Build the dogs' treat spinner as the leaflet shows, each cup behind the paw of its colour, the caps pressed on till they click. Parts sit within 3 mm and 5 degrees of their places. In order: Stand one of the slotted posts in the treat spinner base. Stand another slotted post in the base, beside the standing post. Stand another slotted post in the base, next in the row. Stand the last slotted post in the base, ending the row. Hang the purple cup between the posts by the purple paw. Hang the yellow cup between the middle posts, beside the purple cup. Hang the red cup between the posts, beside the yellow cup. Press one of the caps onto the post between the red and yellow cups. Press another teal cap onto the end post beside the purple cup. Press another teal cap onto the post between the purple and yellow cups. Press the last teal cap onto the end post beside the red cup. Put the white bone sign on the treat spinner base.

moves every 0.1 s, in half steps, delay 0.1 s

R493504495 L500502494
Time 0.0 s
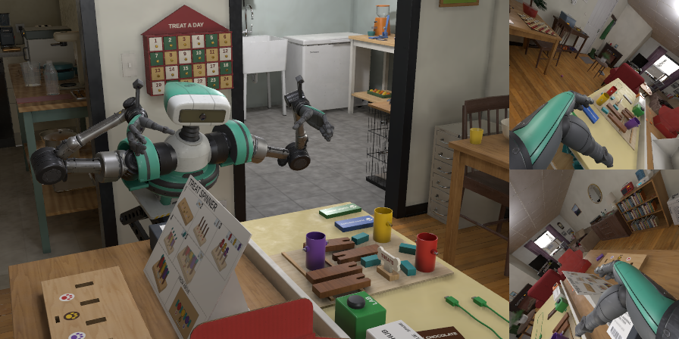C519 R430616659580525446443506418096t515488623i521606624m504606625r487607622l472604602e333649690 L550634740472537412404487525096t515512623i521394624m504394625r487393622l472396602e543684829

R488492495 L498492494
R489484496499500498500e489440533 L496482495e491512492
R487472498e486422536 L495468497499500498500e486498493
R489460499499500498500e481404543 L496454498e482486494
R489454499499500498500e478390551 L496448498e483476499
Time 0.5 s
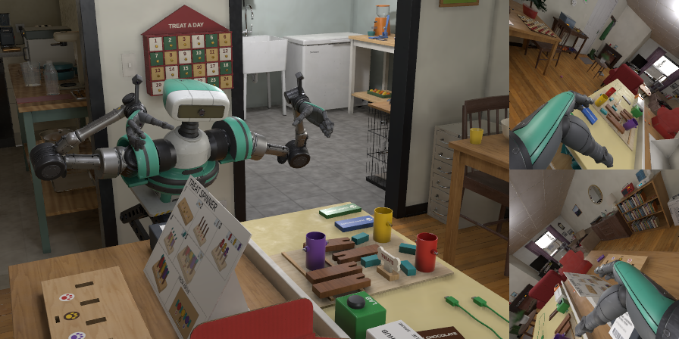C519 R429610659581524446443506418096t515488623i521606624m504606625r487607622l472604602e332646691 L549629740472536411404487526096t515512623i521394624m504394625r487393622l472396602e542682829

R492446497e477378557 L497440497e486464502
R490450495e481382554 L499446493e484470500
R492456494e482386550 L498448491e483474499
R492460494e484390548 L499454490e482480497
R492458494e484388548 L498454491e482480497
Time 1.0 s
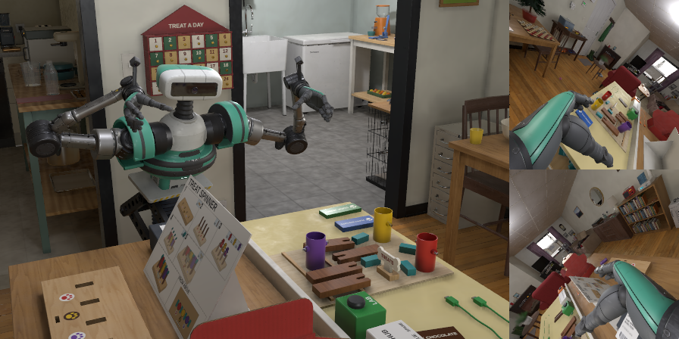C519 R429597660581524446443506418096t515488623i521606624m504606625r487607622l472604602e329629697 L549615741472536411404488526096t515512623i521394624m504394625r487393622l472396602e540667832

R493460492e485390547 L501456492e482482497
R493460492e488388547 L501454492e482480500
R493462492e490390546 L499456490e482480500
R493462492e493390543 L499456490e482482497
R493462492e493392541 L499458490e482484497
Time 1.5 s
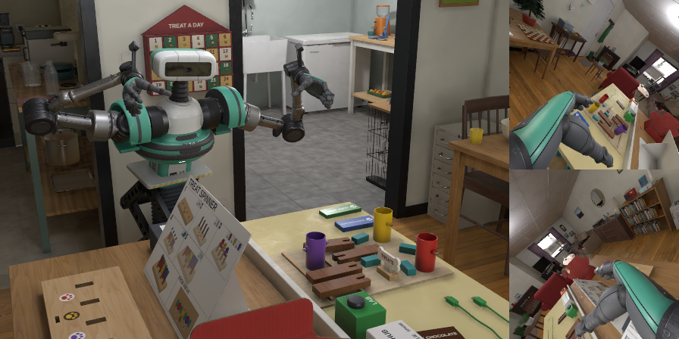C519 R429585660581524446443506418096t515488623i521606624m504606625r487607622l472604602e326612702 L549604741472536411404487526096t515512623i521394624m504394625r487393622l472396602e538655833

R495462494e494392539 L499458490e482482500
R496462493e497392539 L499458490e482478500
R496462493e499394535 L501458489e483480499
R496464493e500396534 L501460489e483482499
R496470493501500502500e502402530 L500466487e480486499
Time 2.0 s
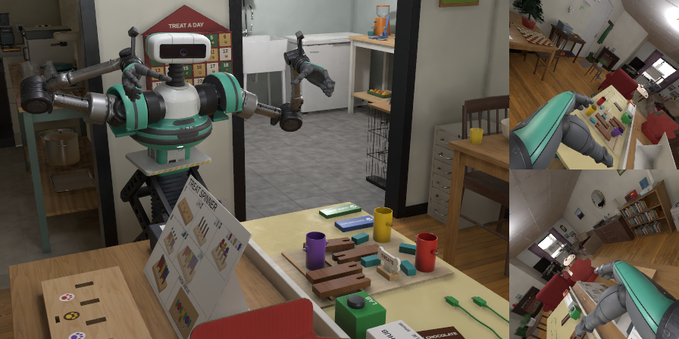C519 R429575660581524446443506418096t515488623i521606624m504606625r487607622l472604602e324595706 L549593741472536411404487526096t515512623i521394624m504394625r487393622l472396602e535644833

R496480490e502412524 L501476489503500500500e477496498
R496492490e504434517 L501490489
L501498489501500502500
hold
L499496490
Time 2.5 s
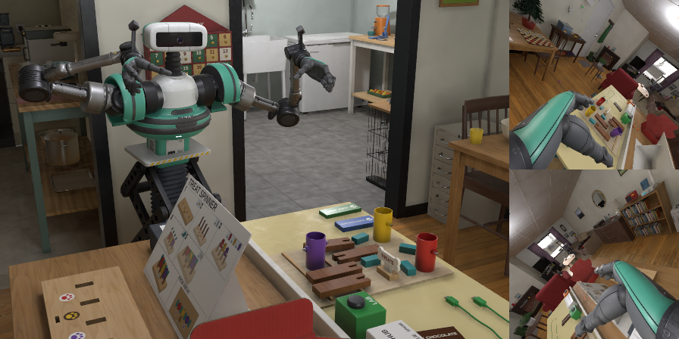C519 R430572659580525446443506418096t515488623i521606624m504606625r487607622l472604602e324586707 L549590740471537412404486525096t515512623i521394624m504394625r487393622l472396602e533638833

hold
hold
B502502502
B507505507
B514510513
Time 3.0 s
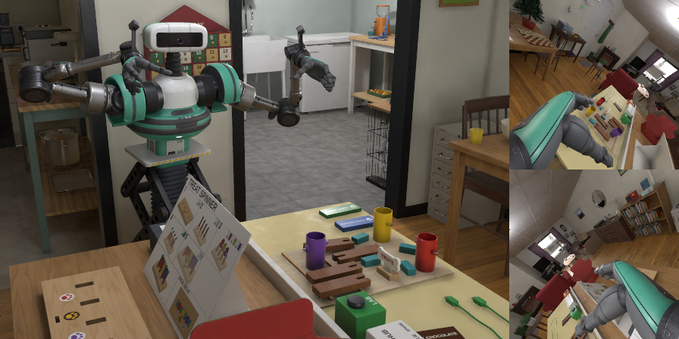C519 R430571659581524446443506418096t515488623i521606624m504606625r487607622l472604602e324586707 L550589740472537411404487525096t515512623i521394624m504394625r487393622l472396602e534638833

B521515519
B528520525
B533524531
B537527535
B541530538
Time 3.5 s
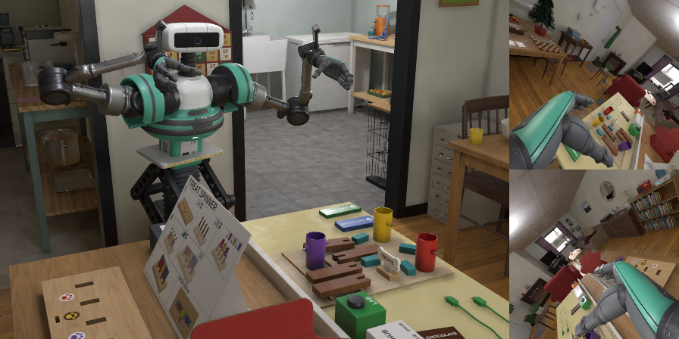C519 R457571656585525453451506413096t515488623i521606624m504606625r487607622l472604602e344586696 L569589747479537409402487517096t515512623i521394624m504394625r487393622l472396602e544638837

B543532540
B545533542
B545533543
B545533542
B542532540
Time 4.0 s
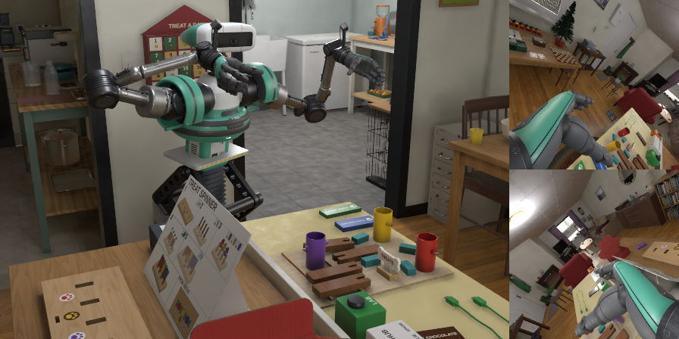C519 R504571656591525466464506407096t515488623i521606624m504606625r487607622l472604602e384586680 L601590762493537407401487502096t515512623i521394624m504394625r487393622l472396602e562638848

B540530537
B536526534
B531522529
R492502491 B525518524
B519514518
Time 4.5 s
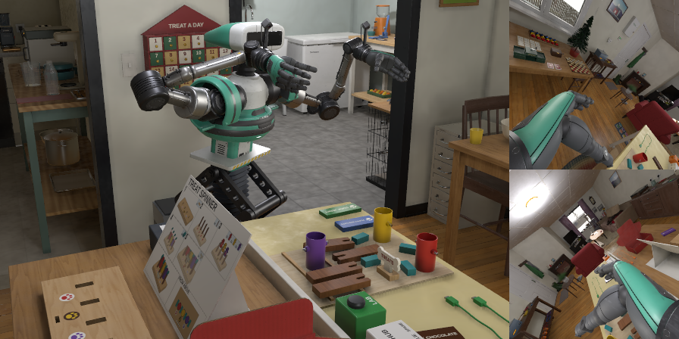C519 R542571661594525477475506403096t515488623i521606624m504606625r487607622l472604602e422586670 L626590779504537407401486491096t515512623i521394624m504394625r487393622l472396602e577638859

B513509512
B506504506
hold
hold
hold
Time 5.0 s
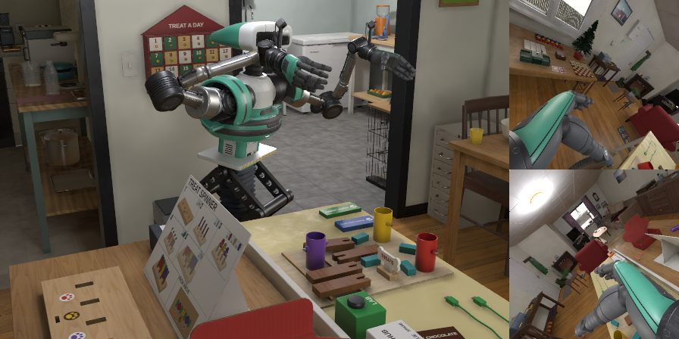C519 R551571663595525480478506403096t515488623i521606624m504606625r487607622l472604602e434586668 L631590783507537407402487488096t515512623i521394624m504394625r487393622l472396602e581638863

hold
hold
hold
hold
hold
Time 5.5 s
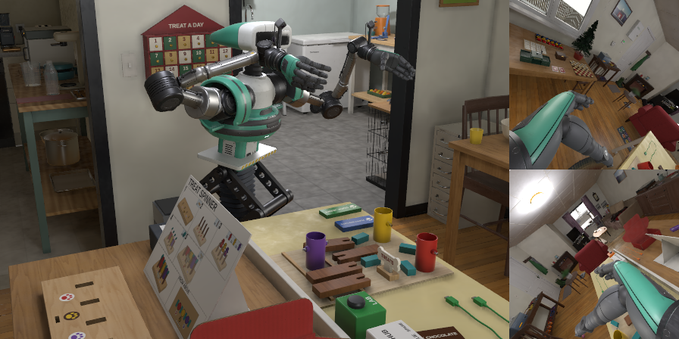C519 R551571663595525480478506403096t515488623i521606624m504606625r487607622l472604602e434586668 L631590783507537407402487488096t515512623i521394624m504394625r487393622l472396602e581638863

R496504493 L502500493
Ri501500500r500494501l500499500
Ri502500500m501500500r500467498l502482507 L503500492
Rm502500500r502438474l505451500
Ri502500500r502444453l507437475
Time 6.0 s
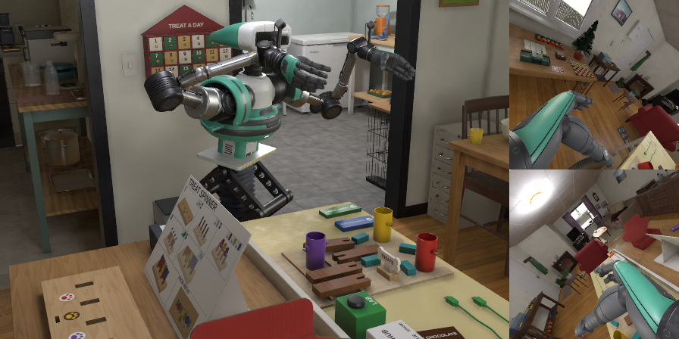C519 R550572663595525480478506403096t515488623i522605624m504606625r487586622l473594607e434586668 L631590783507537407402487488096t515512623i521394624m504394625r487393622l472396602e581639863

Rr503468451l505455452
Rr502492471l503483461
Rr500499490l500500480
Rl501500497
R496502490r500501496l501500496
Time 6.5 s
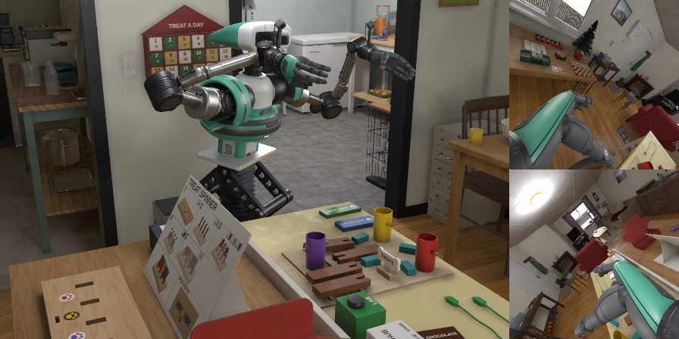C519 R550572663595525480478506403096t515488623i524605624m506606625r490539570l478539563e434586668 L631590783507537407402487488096t515512623i521394624m504394625r487393622l472396602e581639863

R493504480500502503500l501500498
R487510461498504507500r500500498
R481518435498508513500r500500499l500501499
R474532409500512518500
R470550391499514527500e504538486
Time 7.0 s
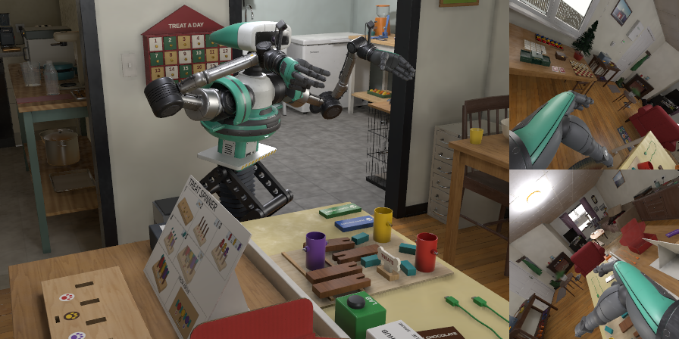C519 R548574655592531477474503403096t515488623i524605624m506606625r490540567l479539560e434591666 L631590784507537407402487488096t515512623i521394624m504394625r487393622l472396602e581639863

R470574386500512537500e514558480
R476602386502508546500
R485632394506502556500e524554488
R497656410507494563500e525540492
R513670436508484570500e541546489
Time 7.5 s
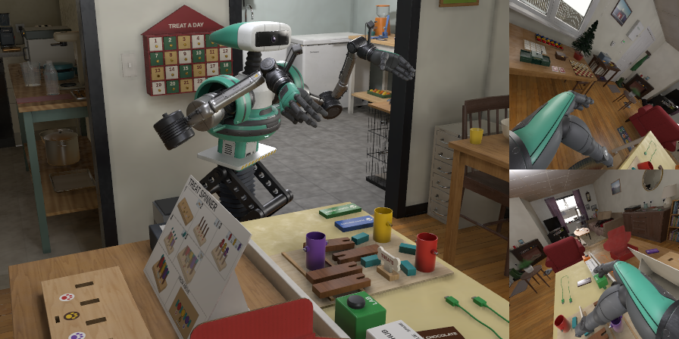C519 R544599629573564474470494405096t515488623i524605624m506606625r490540566l479539559e441614660 L631590783507537407402487488096t515512623i521394624m504394625r487393622l472396602e581639863

R527680466509474574500e565570489
R541674496507466576500e587586491
R551662522506460574500e597582498
R554644541505456570500e599570504
R552618551504456563500e593556510
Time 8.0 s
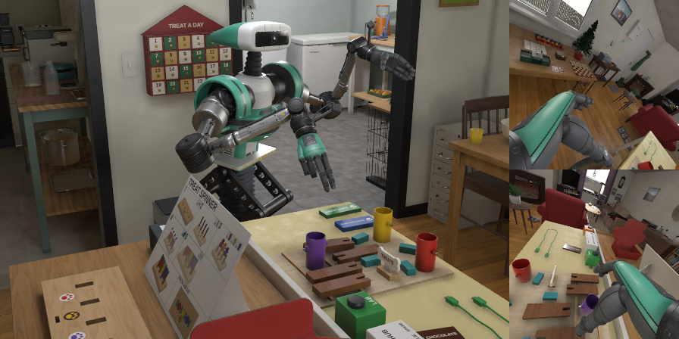C519 R550642628524597492504491400096t515488623i524605624m506606625r490540566l479539559e456631659 L631590783507537407402487487096t515512623i521394624m504394625r487393622l472396602e581639863

R544596551503458556500e584544512
R538572547501464544500e571532512
R529554536500472534500e556522513
R520534523500482521500
R511516509501490510500 L501498492
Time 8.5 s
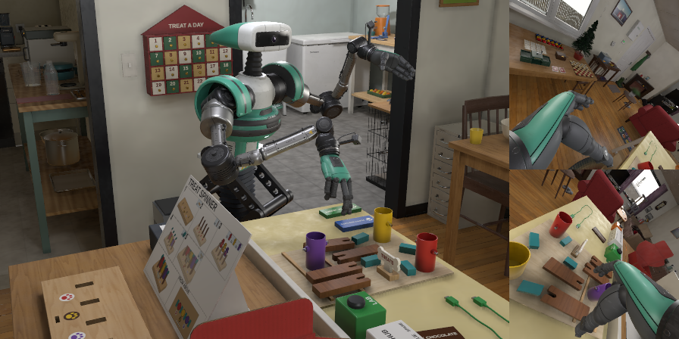C519 R559661640485599495537500407096t515488623i524605624m506606625r490540566l479539559e474641661 L631590783507537407402487487096t515512623i521394624m504394625r487393622l472396602e581639863

R504508502
hold
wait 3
R502506496
R502508493
hold
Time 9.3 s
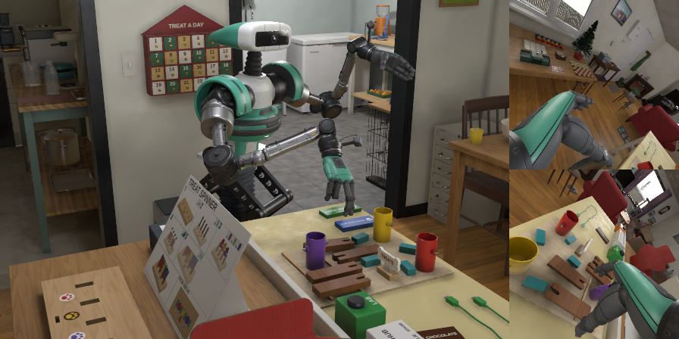C519 R559662641483598494539501408096t515488623i524605624m506606625r490540566l479539559e475642662 L631590783507537407402487488096t515512623i521394624m504394625r487393622l472396602e581639863

hold
hold
R506522500497500505500t500504501i500493501m500496500
R507542505495500512500t500509501i500488501m500491500
R508558506493500519500t500511501i500486501m500488500
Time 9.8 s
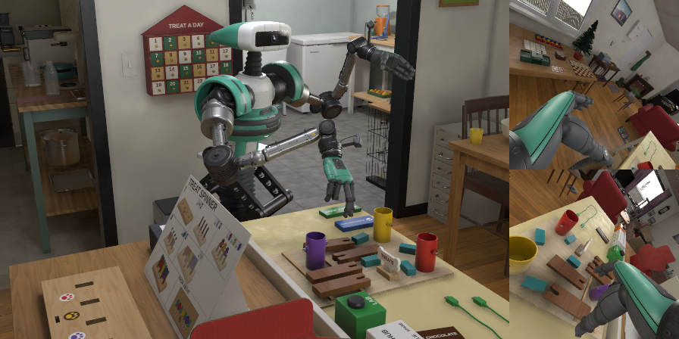C519 R559663641482598494539501408096t515489623i524604625m506606625r490540566l479539559e476642662 L631590783507537407402487488096t515512623i521394624m504394625r487393622l472396602e581639863

R507562505491500523500t500512500i500495500m500488500
R505564503491500523500t500505500i500496500m500495500
R503560500491500521500i500501500m501500500
R500552497493500517500t500507501i500495500m500497500r500500499
R500544497496500514500t500502500i500499500m500498500r500501500
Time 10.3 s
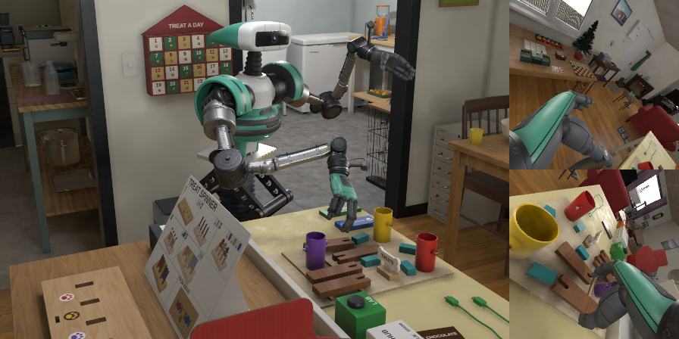C519 R560677642465593487539501408076t515501624i524591626m506593625r490540566l479539559e482646665 L631590783507537407402487488096t515512623i521394624m504394625r487393622l472396602e581639863

R499528496t500507500i500498500m500497500r500500499
R500514497500500503500t500498500i500501500r500500501
hold
hold
R500514494t500503500i500496500m500495500
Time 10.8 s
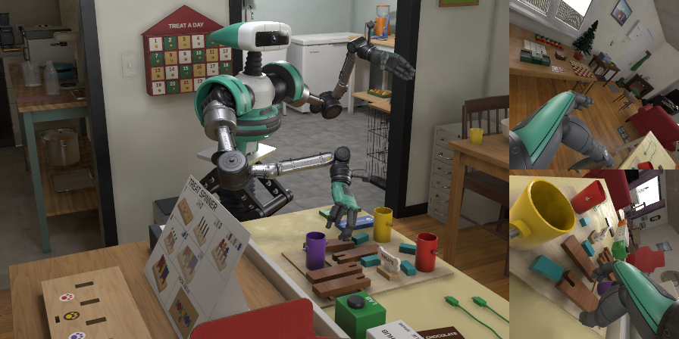C519 R559683642459590485538502408070t515505625i524590626m506590625r490540566l479539559e483647666 L631590783507537407402487488096t515512623i521394624m504394625r487393622l472396602e581639863

R498526494t500503500
R496534493498500501500i500496500m500495500
R498534494t500503500i500496500m500495500
R498530494i500496500m500495500
R496526495t500503500i500496500m500495500
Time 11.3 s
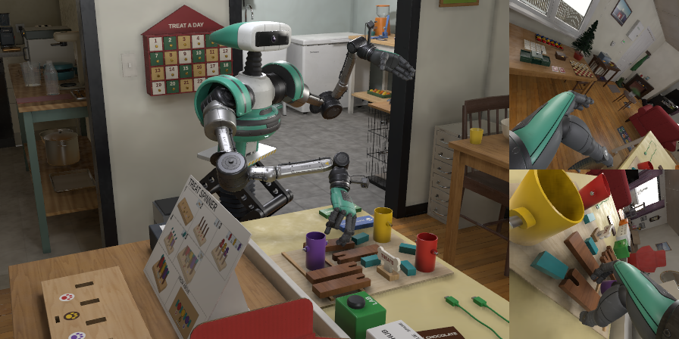C519 R558687642459590484538501408063t515507625i524585626m506584625r490540567l479540559e482649667 L631590783507537407402487488096t515512623i521394624m504394625r487393622l472396602e581639863

R498522494t500503500i500495500m500495500
R499520496t500503500i500495500m500495500
R502514496t500503500i500495500m500495500
R500512497t500503500i500495500m500495500
Rt500504500i500494500m500495500
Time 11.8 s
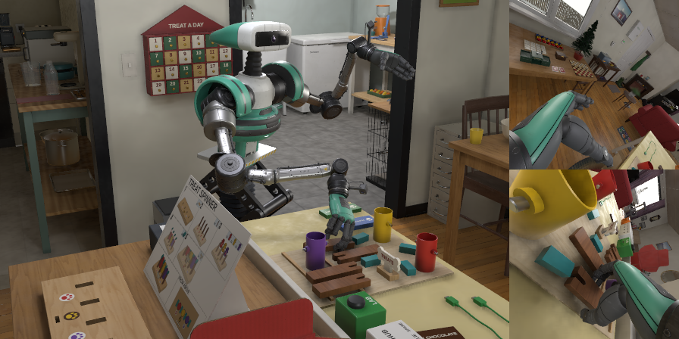C519 R557692641459590484538501408051t515511625i524578626m506577625r490540567l479540559e481650667 L631590783507537407402487488096t515512623i521394624m504394625r487393622l472396602e581639863

Rt500504500i500494500m500495500
Rt500505500i500494500m500495500
Rt500505500i500494500m500494500
Rt500501500i500498500m500499500
Rt500510498i500495498m500496498r500500498l500500499
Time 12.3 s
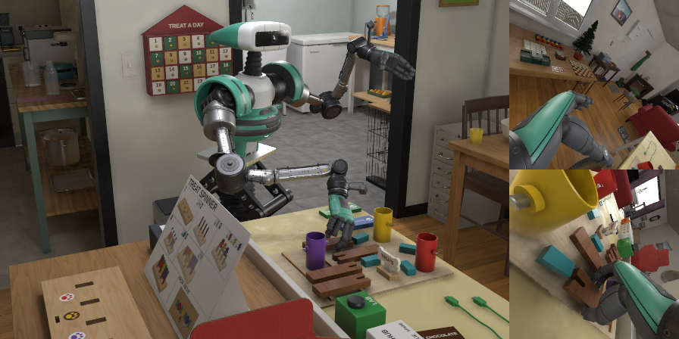C519 R557692641459590484538501408041t515514625i524571626m506570626r490540567l479540559e481650667 L631590783507537407402487488096t515512623i521394624m504394625r487393622l472396602e581639863

Rt501519497i499492498m500492497r500500497l500500497
R502502496t502526495i499489497m500489496
R503496497t501521496i499490498m500491497r500500497
R503488497t501516497i499492498m499492497r500500497l501501498
R503478497l501501498
R502468496r500500497l501501498
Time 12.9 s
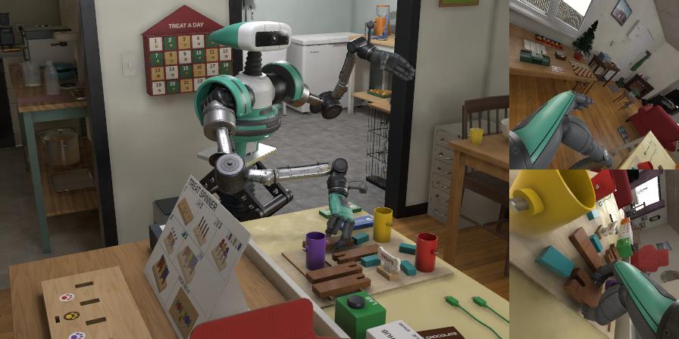C519 R557691641459590484538501408039t515516625i524570625m507570625r490540562l479540556e481650667 L631590783507537407402487488096t515512623i521394624m504394625r487393622l472396602e581639863

R502460496t501518497r500500497l500500498e506482489
R502456496500502497500t501520496i499491498m500491497l500500498
R495452488496508490500t501523496i499489498m500490497r500501497l500500498
R489448481494514481500t501524495i499489497l500501498
R477438467492520472500
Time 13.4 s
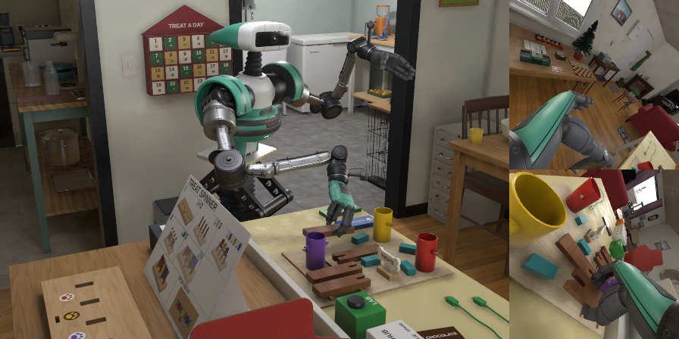C519 R557680641462591484536499407039t515516624i524570625m506570625r490540559l479541553e481646664 L631590783507537407402487488096t515512623i521394624m504394625r487393622l472396602e581639863

R471428457492524470500m500489496r499501499l500501499
R464418446489524469500
R460416439489524469500
R458416436489524469500t502523495m499489496r500501499
R457416434491524471500e464464486
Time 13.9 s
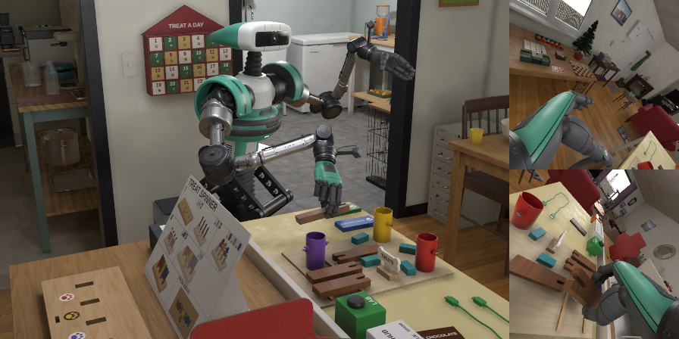C519 R549660630483597481515484402038t515516624i524570625m507570625r490542557l478542551e470641661 L631590783507537407402487488096t515512623i521394624m504394625r487393622l472396602e581639863

R457416434491522471500e465462488
R455414433491522471500e467464489
R455418433491522471500e474468491
R454418431491524471500e475470493
R455418433491524471500
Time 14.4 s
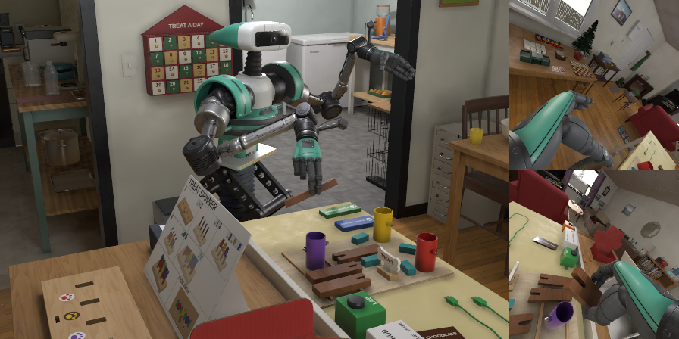C519 R539638614504597475490475404038t515516624i524570625m506570625r490542556l478542551e460632658 L631590783507537407402487488096t515512623i521394624m504394625r487393622l472396602e581639863

R457418432488522471500
R457418432488522471500
R455420433489524469500
R459426437491524471500
R464434444491522474500
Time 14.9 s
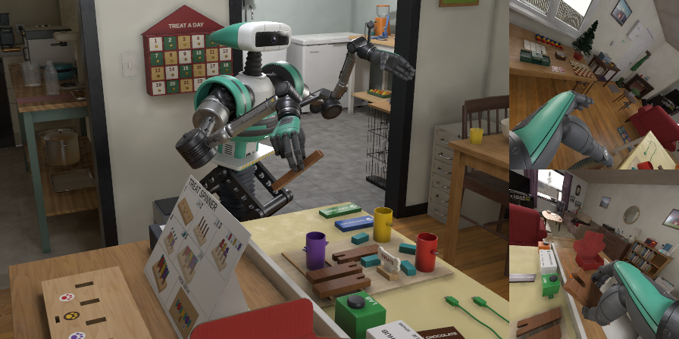C519 R527616597523590463463473411038t515516624i524570625m506570625r490542556l478542551e457627657 L631590783507537407402487488096t515512623i521394624m504394625r487393622l472396602e581639863

R471446454492518475500
R477458464493514480500
R489478478495508488500
hold
hold
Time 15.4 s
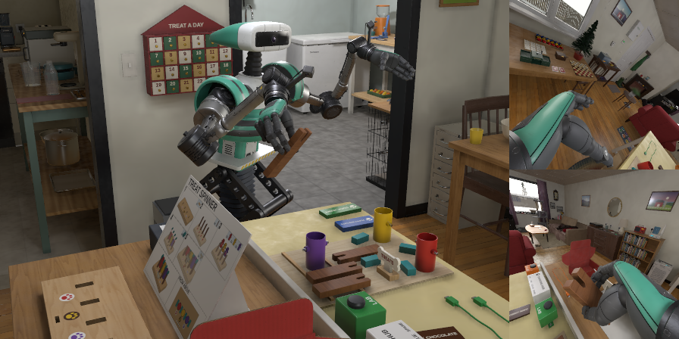C519 R520602587534582454446476419038t515516624i524570625m506570625r490542556l478542551e458625657 L631590783507537407402487488096t515512623i521394624m504394625r487393622l472396602e581639863

hold
hold
hold
B498497500
B495493500
B491487500
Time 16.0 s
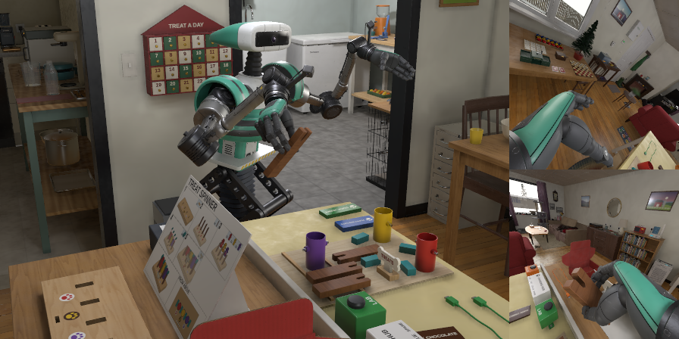C519 R521602587533582453446476419038t515516624i524570625m506570625r490542556l478542551e458625656 L631590783507537407402487488096t515512623i521394624m504394625r487393622l472396602e581639863

B487481500
B483475500
B480471500
B477467500
B475463500
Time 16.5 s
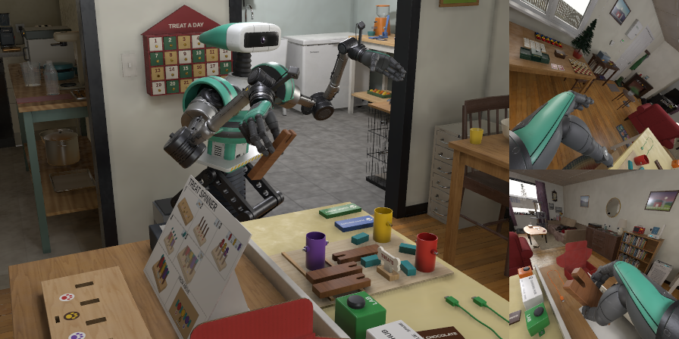C519 R509602582533582453446476419038t515516624i524570625m506570625r490542556l478542551e447625651 L619590778507537407402487488096t515512623i521394624m504394625r487393622l472396602e569639858

B473460500
B471457500
B469455501
B468453501
B468453500
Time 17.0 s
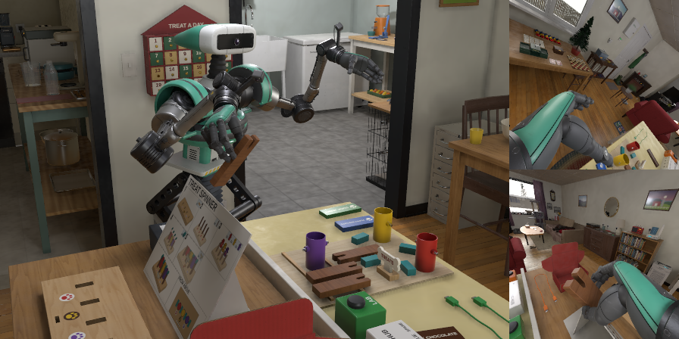C519 R487602571533582453446476419038t515516624i524570625m506570625r490542556l478542551e424625641 L596590768507537407402487488096t515512623i521394624m504394625r487393622l472396602e546639848

B468453500
B468454500
B470453497
B472454496
B474459499
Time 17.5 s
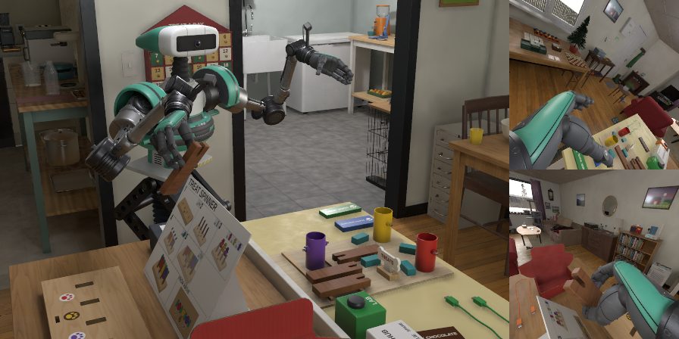C519 R457602559534582453446476419038t515516624i524570625m506570625r490542556l478542551e400625629 L567588756507537407402488487096t515512623i521394624m504394625r487393622l472396602e520640836

R528502499t503523495r500501500 L530514504 B476465502
R514496501500502500500 B478470502
B480474502
R499502493 B483479501
L503500495 B487484501
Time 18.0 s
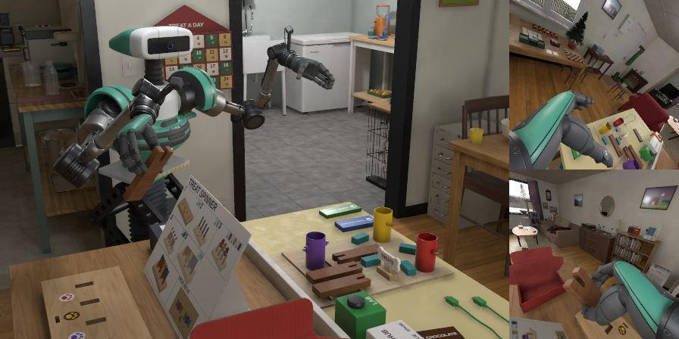C519 R441602550534582453446476419038t516516624i524570625m506570625r490543556l478542551e383625619 L550589747507537407402487487096t515512623i521394624m504394625r487393622l472396602e500641826

R509504492 B492489500
B496494500
hold
hold
hold
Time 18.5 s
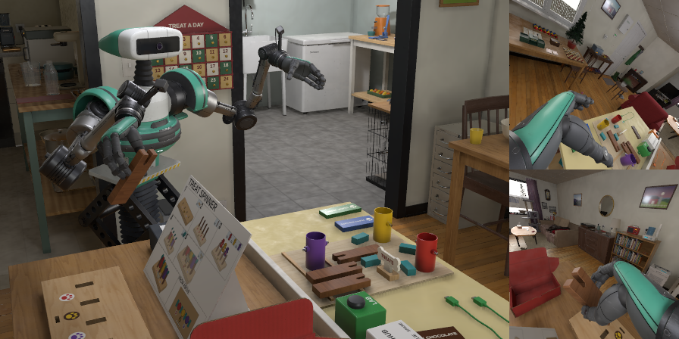C519 R435602547534582453446476419038t516516624i524570625m506570625r490543556l478542551e377625617 L544590744507537407402487487096t515512623i521394624m504394625r487393622l472396602e494641824

hold
hold
R498510486498506491500 L505502496
R492520478497512484500
R481540463493518477500
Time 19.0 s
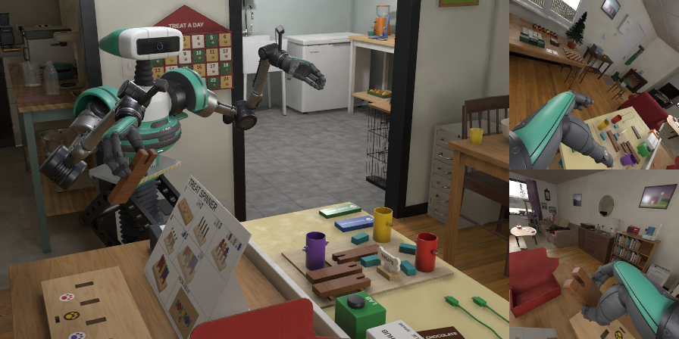C519 R434603547535581452444476420038t516516624i524570625m506570625r490543556l478542551e376625617 L544590744507537407402487487096t515512623i521394624m504394625r487393622l472396602e494641824

R471556451493520474500
R465570441492520472500e440538523
R463576439492520472500
R466586442492520472500t500516497i499492499m500493498
R469590445493520474500t500517497m500492498
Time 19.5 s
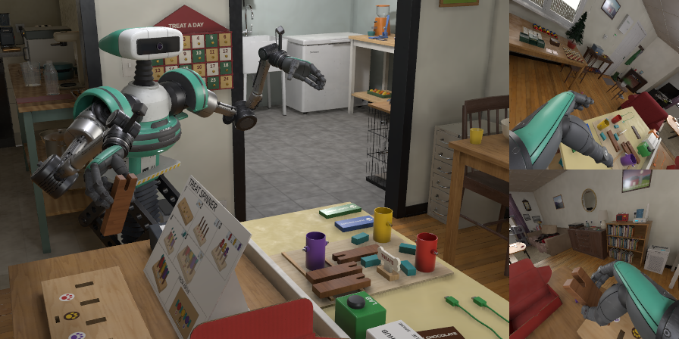C519 R426616536543568441428486432038t516516624i524570625m506570625r490543556l478542551e368634621 L544590744507537407402487487096t515512623i521394624m504394625r487393622l472396602e494641824

R468596448495520476500t500520496i499490498m500491497e472556535
R471598454493520477500t501522495i498489497m500490496e475554535
R476602460492520475500t502523495m499489496e479554537
R480604465492520475500e486554539
R485600471493518477500e490548538
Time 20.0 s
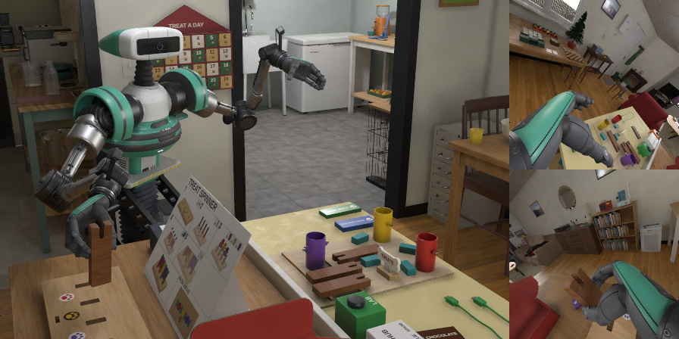C519 R417639524546554429416499446039t515516624i523570625m507570625r490543556l478542551e367646627 L544590744507537407402487487096t515512623i521394624m504394625r487393622l472396602e494641824

R490596479496516480500e492544536
R495588485496514483500e491540532
R498576489495512485500t502520496i500491498m500491497e488534529
R502562493497510487500t502516497i500492498m500493497e485526526
R502548496498506491500 L503500497
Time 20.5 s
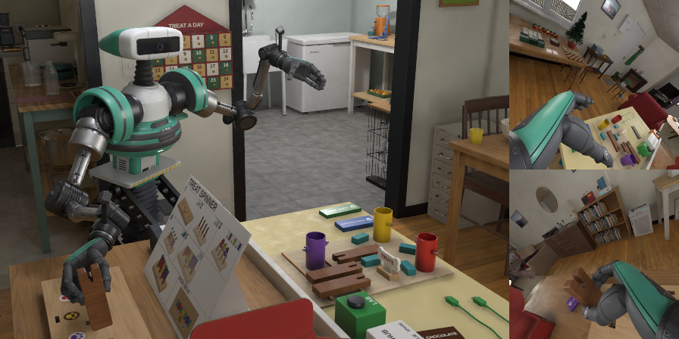C519 R414661519544542421411512457039t515516624i523570625m506570625r490543556l478542551e371656633 L544590744507537407402487487096t515512623i521394624m504394625r487393622l472396602e494641824

R503530497499504496500 L503500497500500500500
Rm500493498
hold
hold
hold
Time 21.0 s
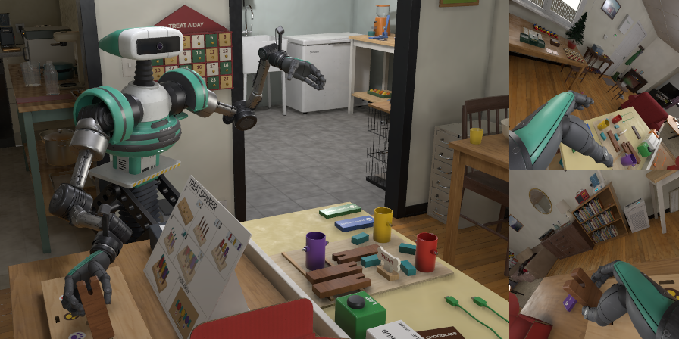C519 R413667519543539419410515460039t515516624i524570625m506570625r490543556l478542551e372658635 L544590744507537407402487487096t515512623i521394624m504394625r487393622l472396602e494641824

hold
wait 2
R505510496499500498500
R504514499496500498500
R503518497
R502516496
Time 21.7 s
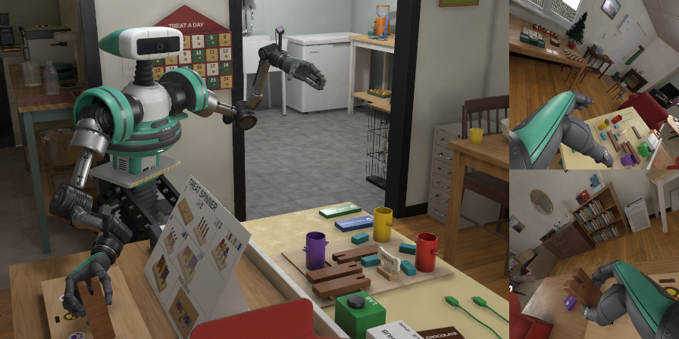C519 R414667520543538418410515459039t515516624i524570625m506570625r490543556l478542551e372659635 L544590744507537407402487487096t515512623i521394624m504394625r487393622l472396602e494641824

R500514494
R498512494t502518497m500492498
R498508494498500504500t502520496i499490498m500491497
R500508494498500507500t502522496i499489498m500490497
R506512498497500508500t502523495m499489496
